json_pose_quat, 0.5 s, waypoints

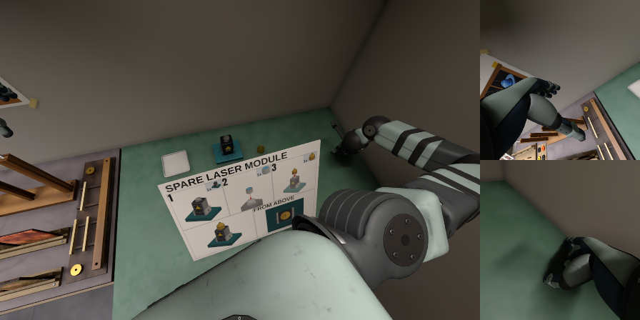R 296 -589 12, 29 12 -95, -16 -97 -17, 48, tips 13 13 105, 21 110 92, 5 37 63, -8 34 55. L 524 212 426, 0 0 -100, -100 0 0, 81, tips 13 10 103, 18 -89 104, 3 -89 105, -11 -90 102. Base. Head -29 60. Camera 111 -34 685, 43 -24 -87, -48 -88 0
{"right": {"position": [0.296, -0.589, 0.012], "rotation": [0.074, -0.983, 0.093, -0.142], "gripper": 0.048, "thumb": [0.013, 0.013, 0.105], "index": [0.021, 0.110, 0.092], "middle": [0.005, 0.037, 0.063], "ring": [-0.008, 0.034, 0.055]}, "left": {"position": [0.524, 0.212, 0.426], "rotation": [0.000, 0.707, -0.707, -0.001], "gripper": 0.081, "thumb": [0.013, 0.010, 0.103], "index": [0.018, -0.089, 0.104], "middle": [0.003, -0.089, 0.105], "ring": [-0.011, -0.090, 0.102]}, "base": [0.000, 0.000, 0.000], "head": [-0.498, 1.051]}

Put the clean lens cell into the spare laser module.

{"right": {"position": [0.279, -0.579, 0.011], "index": [0.021, 0.112, 0.091]}}
